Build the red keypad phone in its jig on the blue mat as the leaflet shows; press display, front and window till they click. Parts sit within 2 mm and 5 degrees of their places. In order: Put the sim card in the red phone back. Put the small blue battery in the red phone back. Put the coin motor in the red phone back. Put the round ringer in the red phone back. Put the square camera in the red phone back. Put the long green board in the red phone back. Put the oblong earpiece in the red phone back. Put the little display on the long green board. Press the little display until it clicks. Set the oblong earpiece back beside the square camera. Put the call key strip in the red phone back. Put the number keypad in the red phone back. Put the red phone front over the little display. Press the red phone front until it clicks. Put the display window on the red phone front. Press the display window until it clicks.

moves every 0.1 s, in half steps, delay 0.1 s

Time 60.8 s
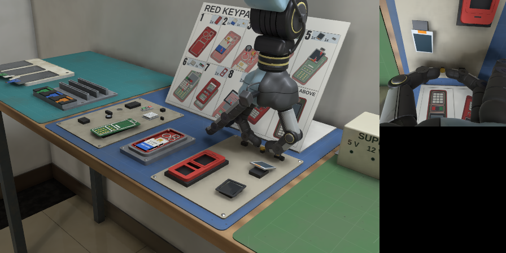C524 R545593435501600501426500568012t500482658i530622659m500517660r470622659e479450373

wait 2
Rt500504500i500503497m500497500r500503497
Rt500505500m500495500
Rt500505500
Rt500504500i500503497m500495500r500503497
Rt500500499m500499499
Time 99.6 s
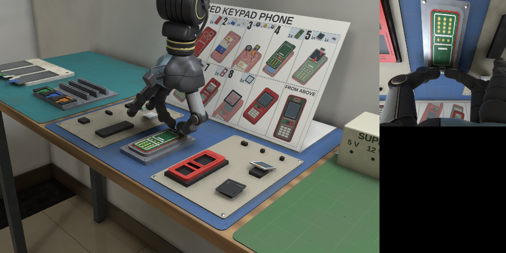C524 R497590451497600504425495566008t500482658i530618663m500514660r470618663e461434383

hold
hold
R498502500
hold
hold
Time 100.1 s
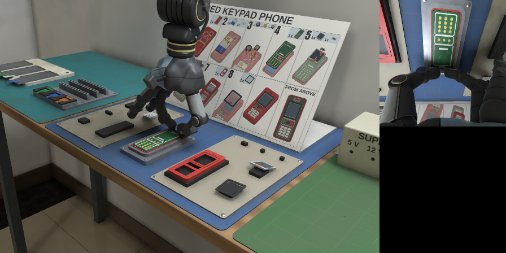C524 R498591450497600504425495566008t500482658i530618663m500514660r470618663e462434383

R498502500
hold
R500502500
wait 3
Rt500501500m500499500r500501499
Rt500499500m500499500r500501500
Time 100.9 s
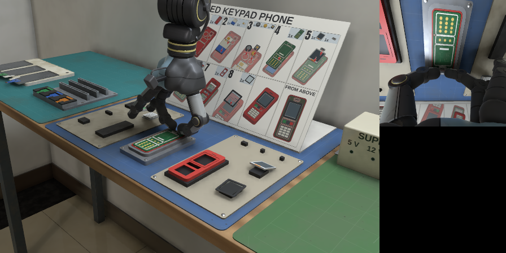C524 R498591450497600504425495566008t500482658i530618663m500514660r470618663e462434383

Rm500501500
Rr500501499
Rt500498500i500502498m500504500r500503498
Rt500499500i500504496r500504497
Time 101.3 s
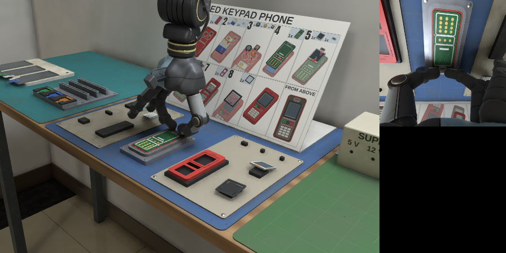C524 R498591450497600504425495566009t500482658i530618663m500514660r470618663e462434383

Ri500505496r500504496
Ri500505496r500503497
R498500500r500503497
R498494500r500505496
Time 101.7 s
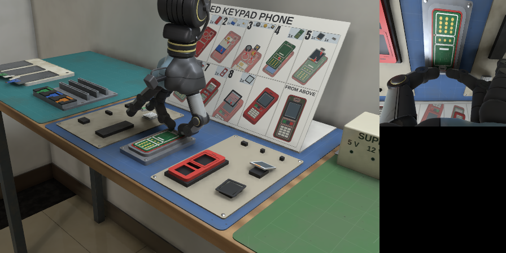C524 R498591450497600504425495566013t500481658i530623658m500517660r470620661e462434383

R498484502i500501499
R498474502
R498476502
R498488500
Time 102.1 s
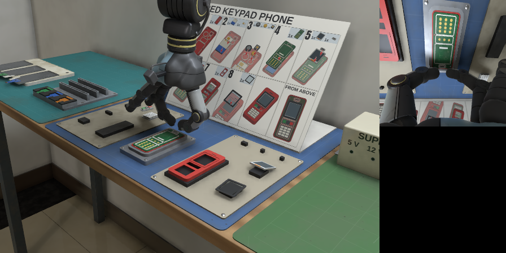C524 R498588450497600504425495566013t500481658i530624657m500517660r470624658e461432382

hold
hold
hold
R522502485496500501500t500497500m500503499
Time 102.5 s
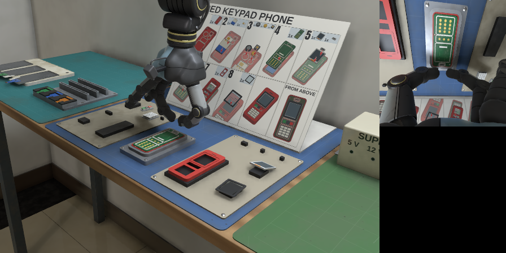C524 R498586450497600504425495566013t500481658i530625657m500517660r470625657e460431381

R547504465491502505500t500493500m500507499
R577504444487504510500t500490500m500510500
R593504432486506512500t500491500
R602502424484506513500
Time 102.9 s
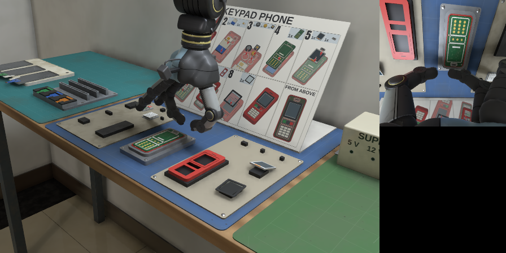C524 R506586444493600499426496567024t500475658i530625657m500523660r470625657e465434378

R600502425481506511500m500502500
R600502425481504511500
R598504427481504511500
R582514437485504510500
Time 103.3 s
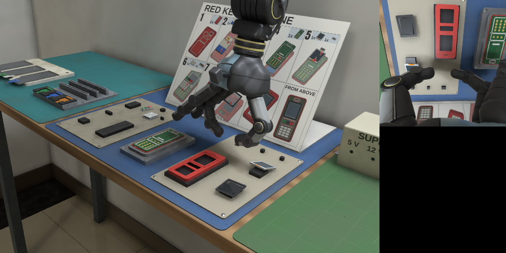C524 R528586427484598488429498570035t500470657i530625657m500528660r470625657e476444372

R562524455487504506500
R531520477
hold
R495502507
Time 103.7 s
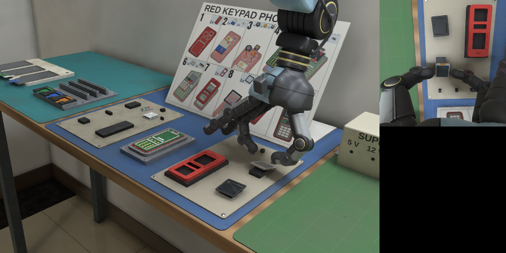C524 R542590416478596480431499572035t500469658i530625657m500528660r470625657e482455371

hold
hold
hold
hold
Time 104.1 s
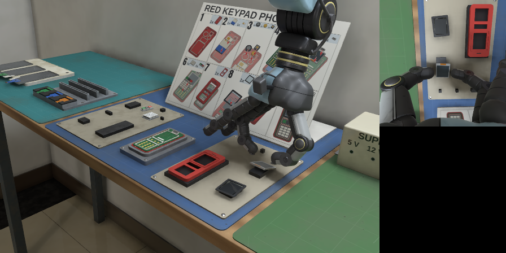C524 R541589417479596480431500572035t500469658i530625657m500528660r470625657e481455372

R501504504
hold
R500504502500500502500
hold
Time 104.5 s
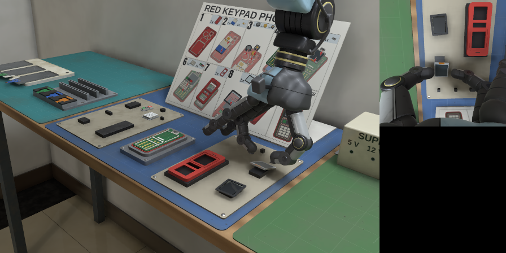C524 R541590417479596479431501572035t500469658i530625657m500528660r470625657e482455372

hold
R500510500
R498520502500498502500
R496524503
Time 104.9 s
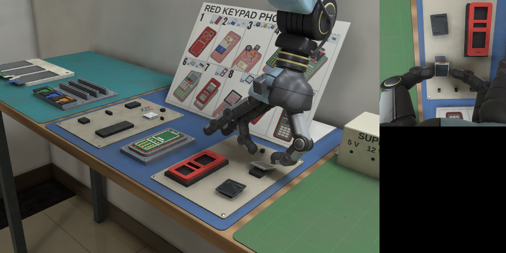C524 R541590417478595480431500572035t500469658i530625657m500528660r470625657e482456371

R496520503
R497512505
hold
hold
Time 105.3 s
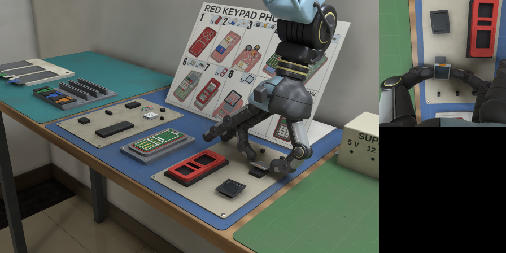C524 R541594417478595480430499572035t500469658i530625657m500528660r470625657e483459372

hold
hold
R496502503
hold
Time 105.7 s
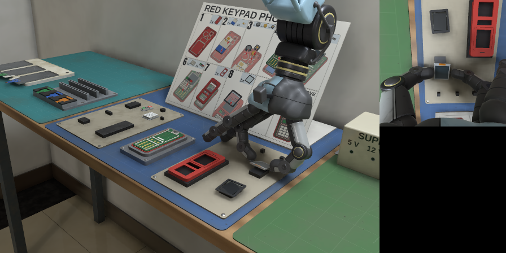C524 R541594417478595480430499572035t500469658i530625657m500528660r470625657e483459373

hold
R498502502
hold
hold
Rt500505500m500496500
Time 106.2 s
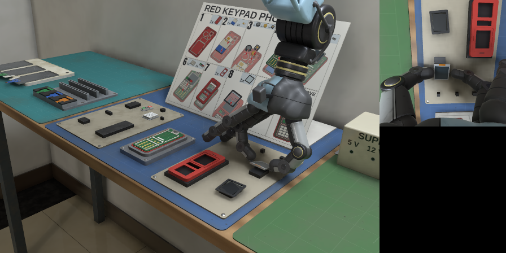C524 R541594417478595480430499572035t500469658i530625657m500528660r470625657e483458373

Rt500507500m500495500
Rm500495500
Rm500495500
Rt500499499i500498501m500497498r500499501
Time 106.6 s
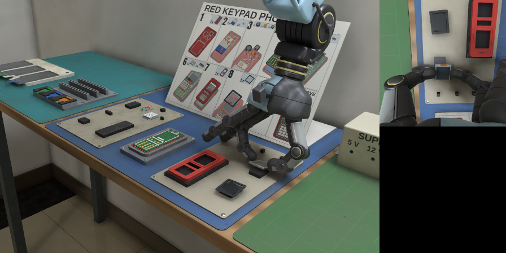C524 R541594417478595480430499572028t500474658i530625657m500525661r470625657e483458373

Ri500495504m500497498r500497503
R498500502i500494505r500496503
R498492502t500501499r500496503
R498484502i500496504r500497502
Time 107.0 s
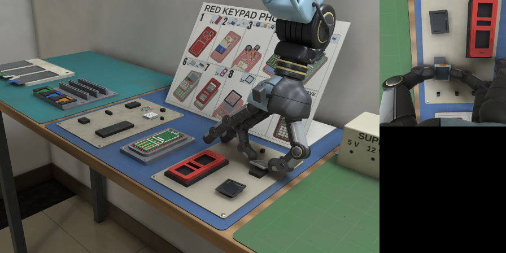C524 R541593417478595480430499572028t500472658i530620661m500524660r470621660e483458372

R498476502r500496503
R485470510502500498500i500497502r500496503
R461462522505500495500i500501499
R427468537509498493500
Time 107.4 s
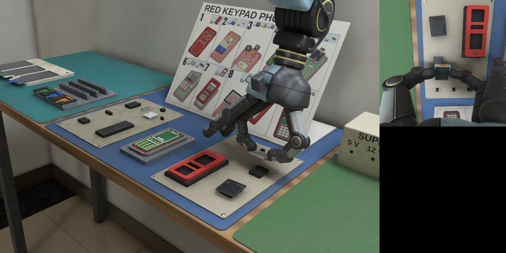C524 R539588418479596481430499572028t500472658i530616665m500524660r470617663e482454371

R398482551512496488500i500499500
R382498562514496486500
R378502566516498486500
R376508567516498486500
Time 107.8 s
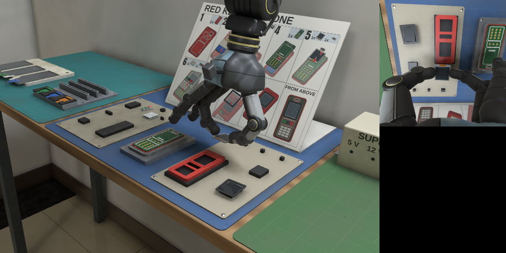C524 R519584428487599490429498570028t500472658i530615664m500524660r470616664e471439373

R376516565516496486500
R389526557514496488500
R413532543511496490500
R447528526507498495500
